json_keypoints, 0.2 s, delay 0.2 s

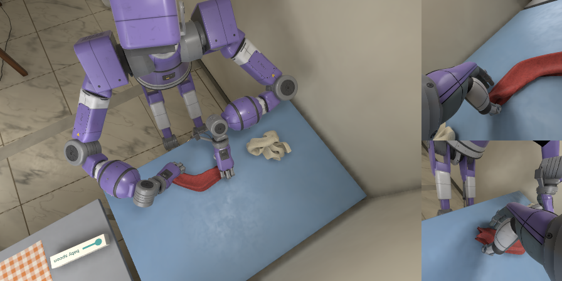R 386 -128 810, -3 5 -100, -55 83 6, 52, tips 15 13 125, 21 80 125, 4 80 125, -13 81 121. L 434 77 809, 6 0 -100, -100 4 -6, 53, tips 15 -13 124, 21 -80 125, 4 -80 125, -13 -81 122. Base. Camera 650 -65 1785, -33 14 -93, 37 93 1
{"right": {"points": [389.7, -133.7, 929.6, 405.5, -158.2, 807.7, 365.8, -98.0, 811.9], "thumb": [15.2, 12.9, 124.7], "index": [21.5, 80.0, 125.2], "middle": [4.2, 80.1, 125.4], "ring": [-12.9, 80.7, 121.5]}, "left": {"points": [427.1, 76.6, 929.2, 398.0, 78.1, 807.3, 470.4, 74.9, 811.6], "thumb": [14.8, -12.7, 124.4], "index": [21.1, -80.0, 125.4], "middle": [3.7, -80.4, 125.1], "ring": [-12.7, -81.0, 121.7]}, "base": [0.0, 0.0, 0.000]}

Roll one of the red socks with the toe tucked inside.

{"right": {"points": [389.5, -134.0, 960.6, 403.3, -157.4, 838.8, 368.2, -98.8, 842.8], "thumb": [15.2, 15.9, 124.7], "index": [21.5, 77.0, 125.2], "middle": [4.2, 77.2, 125.4], "ring": [-12.9, 77.7, 121.5]}, "left": {"points": [432.0, 79.6, 960.2, 404.0, 80.9, 838.0, 476.3, 77.7, 842.9], "thumb": [15.1, -12.4, 124.0], "index": [21.1, -80.7, 125.4], "middle": [3.7, -80.4, 124.8], "ring": [-12.6, -81.3, 121.1]}}
